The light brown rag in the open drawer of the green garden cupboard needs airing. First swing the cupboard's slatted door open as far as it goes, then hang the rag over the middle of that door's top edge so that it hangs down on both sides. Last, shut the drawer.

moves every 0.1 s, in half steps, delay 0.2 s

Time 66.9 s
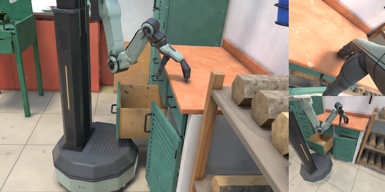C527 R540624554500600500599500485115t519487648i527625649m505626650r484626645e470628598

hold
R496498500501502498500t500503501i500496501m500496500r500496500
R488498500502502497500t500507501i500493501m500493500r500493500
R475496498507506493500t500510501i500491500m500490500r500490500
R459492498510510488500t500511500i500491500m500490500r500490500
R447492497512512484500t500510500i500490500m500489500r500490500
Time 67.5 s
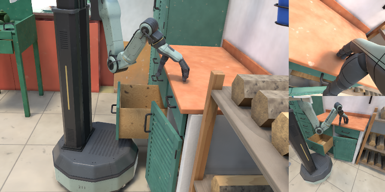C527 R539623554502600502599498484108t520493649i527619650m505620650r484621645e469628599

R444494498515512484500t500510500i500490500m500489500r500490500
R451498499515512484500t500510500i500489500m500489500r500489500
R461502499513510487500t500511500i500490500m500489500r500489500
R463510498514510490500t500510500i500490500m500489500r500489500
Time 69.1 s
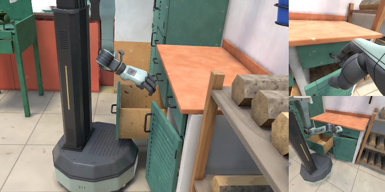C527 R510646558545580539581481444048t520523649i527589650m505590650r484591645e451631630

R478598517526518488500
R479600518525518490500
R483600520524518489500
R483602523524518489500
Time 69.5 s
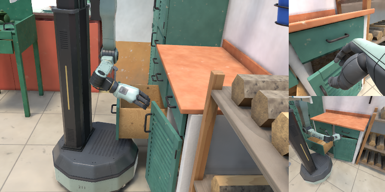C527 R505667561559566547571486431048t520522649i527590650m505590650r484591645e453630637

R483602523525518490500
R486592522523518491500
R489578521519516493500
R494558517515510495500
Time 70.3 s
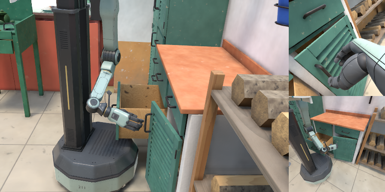C527 R501699569577542548553499415048t519522649i527590650m505590650r484591645e456630634

R501500503t500501500
R507504507t500505500i500496500m500496500r500496500
R517508511t500506500i500495500m500495500r500495500
R530514519t500505500i500495500m500495500r500495500
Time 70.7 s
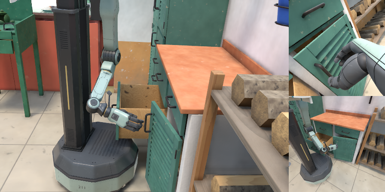C527 R501700569577542548553500415047t520523649i527589650m505590650r484591646e456630634

R539518527t500504500i500495500m500495500r500495500
R538518526t500504500i500495500m500495500r500495500
R531516522t500504500i500495500m500495500r500495500
R524514515t500505500i500495500m500495500r500495500
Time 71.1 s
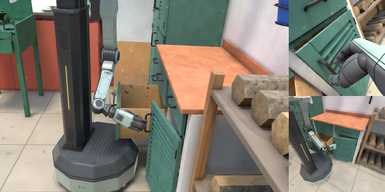C527 R508703574577542548553500415034t520529649i527583650m505583650r484584645e455630637

R519510512t500505500i500495500m500495500r500495500
R510504506t500505500i500495500m500495500r500495500
Rt500505500i500495500m500495500r500495500
Rt500505500i500495500m500495500r500495500
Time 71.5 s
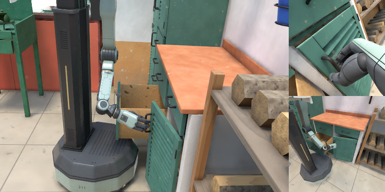C527 R513706577577542548553500415022t520535649i527576650m505576650r484577646e453630639

Rt499505500i500494500m500495500r500495500
Rt499505500i500494500m500501500r500495500
Rt500505500i500494500r500499500
Rt500505500i500494500
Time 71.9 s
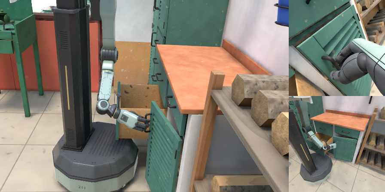C527 R513706577577542548553500415011t520541649i527570650m505572650r484571646e452630639

Rt500505500i500499500
Rt500505500i500499499
Rt500504498i500494498m500498499r500499499
Rt502516493i499486495m500494497r500497499
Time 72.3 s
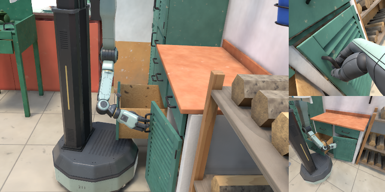C527 R513706577577542548553500415004t519547649i527566651m505574650r484571646e452630639

Rt504528486i499480492m500490496r500495498
R494500498t505533483i499478490m500491496r501495498
R485500493t504531484r501495498
R472500485m501493497
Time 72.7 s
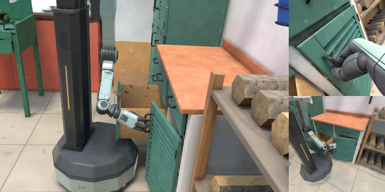C527 R513706577577542548553500415000t520551647i528563650m505570648r483571645e452630639

R460500477
R450500471t506530485i501479490m500499500
R446500466m500497499r500496499
R450500466
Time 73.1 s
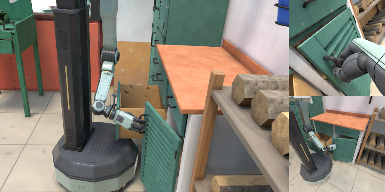C527 R506706574577542547552499415000t517553646i525563650m506566646r484571645e455630636

R457500468t506530485i499479491r500495498
R470500476i498480491
R481500485
R493500493i499479490m500496499
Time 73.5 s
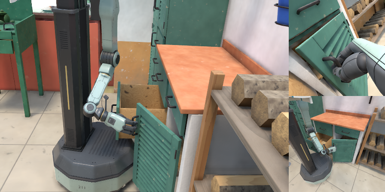C527 R496706567578542547552499415000t517553646i527562650m506565647r484572645e455631628

Rm500496498
hold
hold
R497500498t503516494i499489496m500498499r501497499
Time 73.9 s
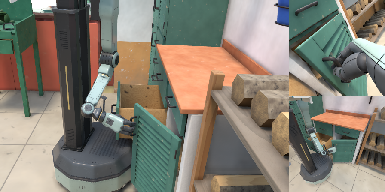C527 R494706566577542548553500415000t518553646i527561650m505565647r483572645e454631626

Rt501500500i501500500m500500501r500500501
R498498496t500499500m500501500r500501500
Ri500501500
R498498499t500500499m500501499r500501499
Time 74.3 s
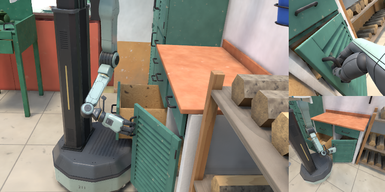C527 R494706566577542548553500415000t518551647i527563650m505565648r484572646e454631625

Ri500502500m500502500r500502500
R498498499t501496500i500505500m500506500r500505500
R495498497t501490501i500511500m500512501r500508500
R490494494497498501500t502486502i500514500m500513502r500510500
R481490488493498503500t501488502i500511500
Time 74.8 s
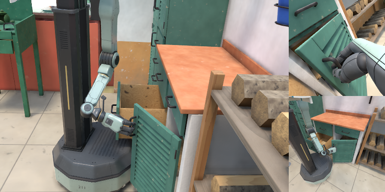C527 R494705565577542548553500415000t517549646i527565650m505569647r484575645e454631625

R471480479491496504500t501492501r500503500
R467470474488496504500m500500501r500499500
R471460475485494505500m500499501r500498500
R480452480485492505500m500498500r500497500
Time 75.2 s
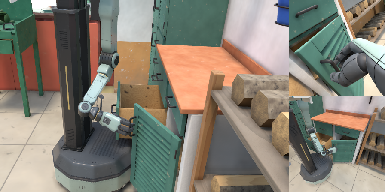C527 R489703563576546547554497416026t519535649i527579650m505581649r483585645e454631624

R492442490482490503500r500497500
R502432501479488503500
R512430510477486502500
R521432516477486502500
